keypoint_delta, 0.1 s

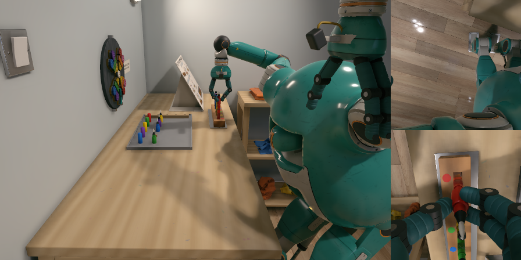R 112 305 1230, -1 100 0, -100 -1 1, 6, tips 0 -11 145, 12 12 146, -12 13 146. L 238 132 432, 0 100 0, -25 0 97, 126, tips 0 75 145, 12 -74 147, -12 -74 147. Base. Camera 441, 0 35 94, 100 0 0

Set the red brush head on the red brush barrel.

R500498500494500500506500500t500511495i500490497m500491497 L500500501 B500500500
